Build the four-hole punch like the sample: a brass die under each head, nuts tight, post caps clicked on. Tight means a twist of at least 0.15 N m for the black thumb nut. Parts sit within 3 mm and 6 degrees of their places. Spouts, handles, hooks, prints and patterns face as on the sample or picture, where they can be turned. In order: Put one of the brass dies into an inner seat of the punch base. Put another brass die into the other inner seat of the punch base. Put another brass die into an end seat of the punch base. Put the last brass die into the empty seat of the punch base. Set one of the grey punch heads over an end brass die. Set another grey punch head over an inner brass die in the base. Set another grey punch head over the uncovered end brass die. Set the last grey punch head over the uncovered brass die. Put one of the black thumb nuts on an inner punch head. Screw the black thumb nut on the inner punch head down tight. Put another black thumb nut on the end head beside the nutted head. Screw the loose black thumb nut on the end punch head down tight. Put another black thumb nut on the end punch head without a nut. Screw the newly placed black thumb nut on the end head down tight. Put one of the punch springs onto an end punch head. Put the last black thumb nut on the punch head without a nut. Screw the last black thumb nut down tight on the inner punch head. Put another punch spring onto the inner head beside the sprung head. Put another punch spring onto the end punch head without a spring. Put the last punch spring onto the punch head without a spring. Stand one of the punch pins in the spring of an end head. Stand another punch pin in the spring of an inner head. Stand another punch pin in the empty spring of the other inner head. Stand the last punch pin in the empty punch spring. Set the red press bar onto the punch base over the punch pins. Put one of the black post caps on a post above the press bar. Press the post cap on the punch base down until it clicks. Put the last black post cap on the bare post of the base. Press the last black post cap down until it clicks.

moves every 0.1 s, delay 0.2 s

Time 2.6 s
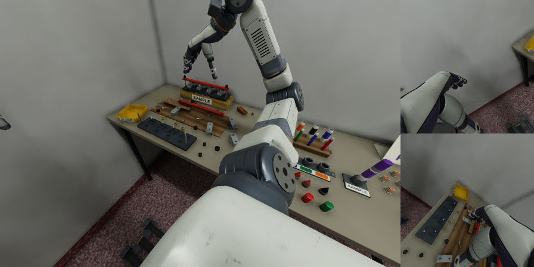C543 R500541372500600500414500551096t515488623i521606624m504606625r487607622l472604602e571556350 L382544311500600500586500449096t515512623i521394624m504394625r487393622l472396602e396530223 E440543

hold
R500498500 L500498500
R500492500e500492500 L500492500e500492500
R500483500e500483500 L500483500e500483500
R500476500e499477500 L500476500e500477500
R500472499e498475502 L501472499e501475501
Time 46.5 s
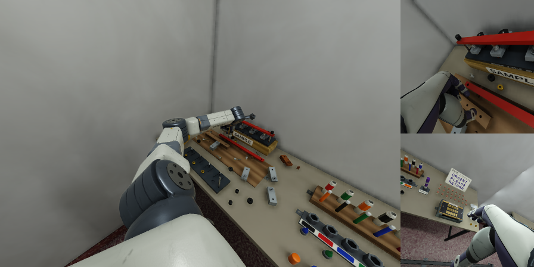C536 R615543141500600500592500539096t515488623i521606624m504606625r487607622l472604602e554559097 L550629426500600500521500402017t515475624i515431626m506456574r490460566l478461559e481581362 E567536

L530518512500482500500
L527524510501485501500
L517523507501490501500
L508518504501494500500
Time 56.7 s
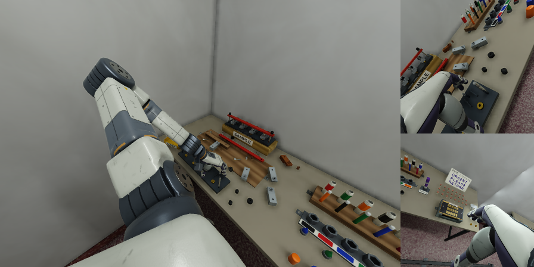C536 R615544141500600500592500539096t515488623i521606624m504606625r487607622l472604602e554559097 L517635350501600500401501483096t515511623i523395625m505401626r490460566l478461560e437526346 E567536

hold
hold
L502493500t500488501i500510501m500507500
L505487501500501500500t500483501i500515501m500512500
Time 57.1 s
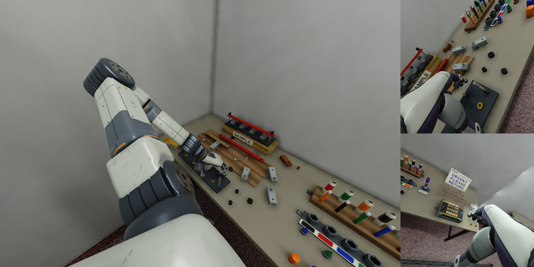C536 R615544141500600500592500539096t515488623i521606624m504606625r487607622l472604602e554559097 L517635350501600500401501483096t515512623i524394624m506393625r490460566l478461560e437526346 E567536

L518487505500505500500i500513500m500512500
L533491509500510500500t499487500i500511500m500512500
L540496511500514500500t499485500i500512500m500512500
L540498511500516500500t500487500i500513500m500512500
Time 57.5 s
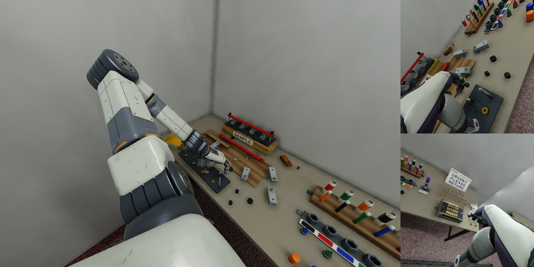C536 R615544141500600500592500539096t515488623i521606624m504606625r487607622l472604602e555559097 L524630353501600500400501490071t515494624i524411625m506407625r490460566l478461560e447519349 E567536

L537499509500517500500t500494500i500510500m500512500
L535500508500517500500t500497500i500505500m500506500
L533502507500517500500i500503500m500505500
L534503508500517500500t500499500m500501500
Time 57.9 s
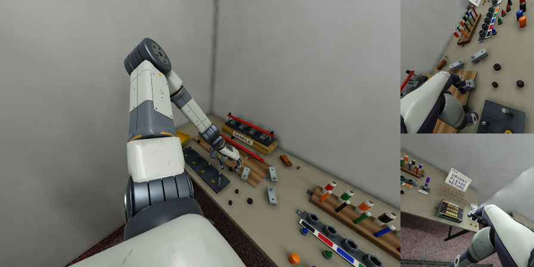C536 R615544141500600500592500539096t515488623i521606624m504606625r487607622l472604602e554559097 L539629356500600500401500514045t515483624i524424625m506422625r490460566l478461560e470515354 E567536

L535504509500516499500t501495499i500504499m500504499r500500499l501500499
L536507510500516499500t500498500i500501500m500501500r500500501l501500500
L533511508500514500500t500493499i500503499m500504499r500500499l500500499
L529515507501511500500t500502501i500498501m500501501r500500501l500500501
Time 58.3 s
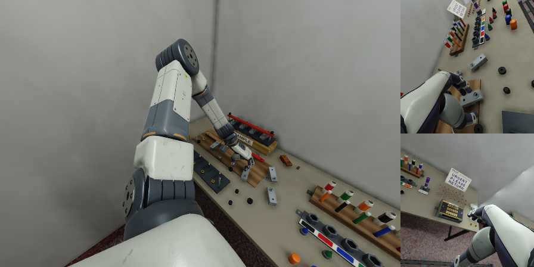C536 R615544141500600500592500539096t515488623i521606624m504606625r487607622l472604602e554559097 L554631360500600499407500537039t515479624i524427625m506425625r490460565l479461559e489517356 E567536

L519515504501507499500
L508512502500503499500
L501506501
L499502501
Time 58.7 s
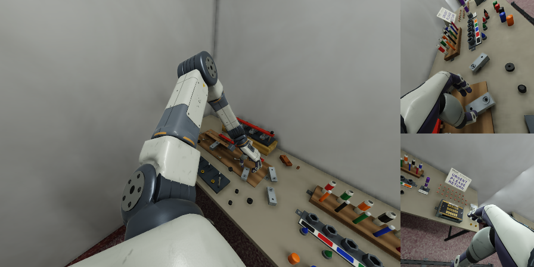C536 R615544141500600500592500539096t515488623i521606624m504606625r487607622l472604602e554559097 L562637362500600500412500548040t515481625i524425626m506426626r490460566l479461560e499523357 E567536

hold
hold
hold
L499506501
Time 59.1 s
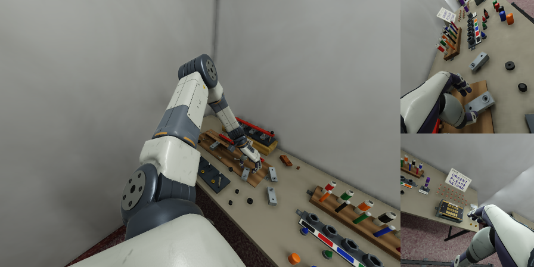C536 R615544141500600500592500539096t515488623i521606624m504606625r487607622l472604602e554559097 L562638362500600500412501548041t515481625i524425626m506426626r490460566l479461560e499524358 E567536

L498513502500501500500
L498517502
L499515501t500494500i500507500m500506500
L500512500
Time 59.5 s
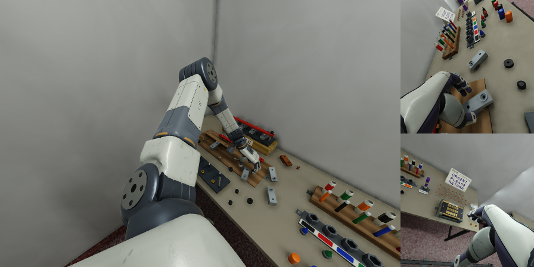C536 R615544141500600500592500539096t515488623i521606624m504606625r487607622l472604602e554559097 L562642362500600500413500549041t515481625i524425626m506426626r490460566l479461560e500527359 E567536

L500508500t500494500i500507500m500506500
L500504500t500494500i500507500m500506500
Lt500495500i500502500m500506500
Lt500495499i499504499m500502499l500500499
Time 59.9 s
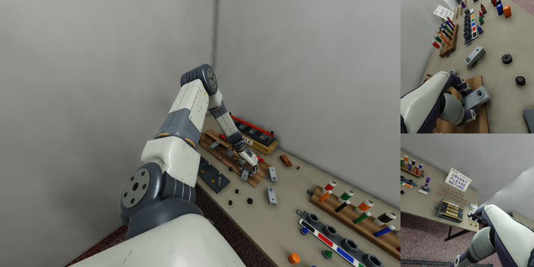C536 R615544141500600500592500539096t515488623i521606624m504606625r487607622l472604602e554559097 L562645362500600500413501548028t515475625i524433626m506432626r490460566l479461560e500531360 E567536

Lt501486496i499507498m500505497r500500498l500500498
Lt502478493i499511497m500509496r500500497l501500497
Lt502476492i499512496m499511496r500500497
Lt502476492i498514496m499512496r500500497l501499497
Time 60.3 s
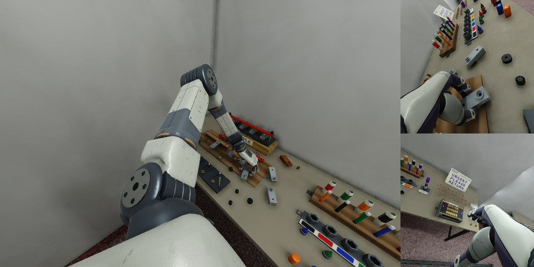C536 R615544141500600500592500539096t515488623i521606624m504606625r487607622l472604602e554559096 L562646362500600500413500548025t515474625i524434626m507433625r490460565l479461558e500531360 E567536

L500496500r500500497
L500489500r500500497l500500498
L500476500500501500500t503476492r500500497l500500498
L498463499500502500500
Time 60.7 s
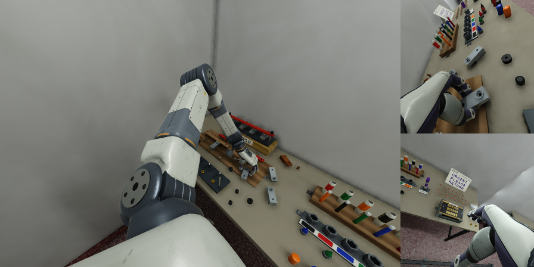C536 R615544141500600500592500539096t515488623i521606624m504606625r487607622l472604602e554559096 L562644362500600500412501548025t515473624i524434626m506434626r490460561l479460555e499529359 E567536

L491455497500505500500r500499497l500499498
L483454496501507500500
L473460494500509501500
L463469493500511501500r500499498l500499498
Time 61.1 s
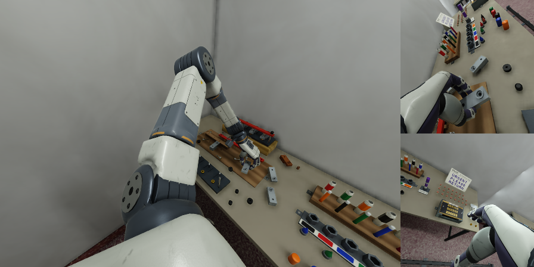C536 R615544141500600500592500539096t515488623i521606624m504606625r487607622l472604602e554559097 L558627362501600500416501554024t515473624i524434626m506434626r490459558l479459553e495515354 E567536

L456481492500512501500
L452490490500513500500
L451501490499512501500r499498499
L452512490499511501500
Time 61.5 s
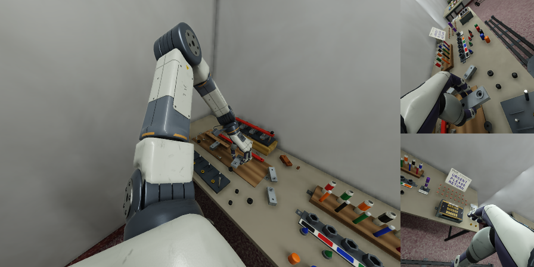C536 R615544141500600500592500539096t515488623i521606624m504606625r487607622l472604602e554559096 L541618358501600501426500567024t515473624i524434626m506434626r490459556l478458551e483506350 E567536

L460522492500509501500e486508504
L472529494500507500500e493516509
L484529497500504501500
L493521499
